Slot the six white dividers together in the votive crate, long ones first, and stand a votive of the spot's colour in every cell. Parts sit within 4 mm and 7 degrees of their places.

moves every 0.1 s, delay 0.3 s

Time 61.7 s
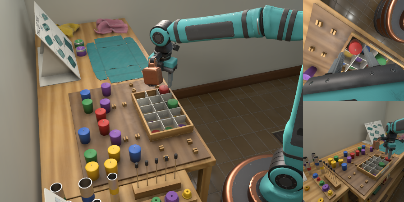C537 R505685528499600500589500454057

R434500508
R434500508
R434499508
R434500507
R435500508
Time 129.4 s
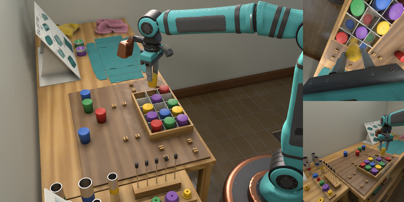C537 R497675524500600500454500411042

hold
hold
hold
R501511500
R501523500
R501537499
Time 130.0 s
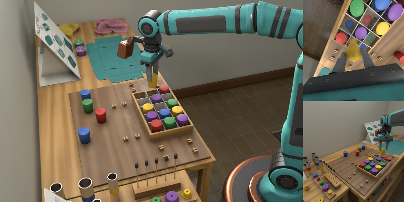C537 R497675524500600500454500411042

R501542499
R501537499
R501526499
R501514499
R501507499
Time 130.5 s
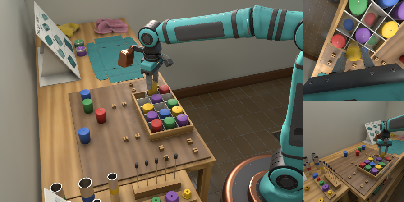C537 R497689524500600500454500411042

hold
R500501500500500500515
hold
hold
R501498499
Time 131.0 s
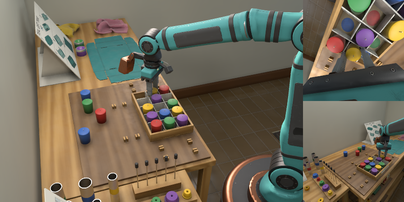C537 R497693524500600500454500411054

hold
hold
hold
R501490499
R499480499
R490472499
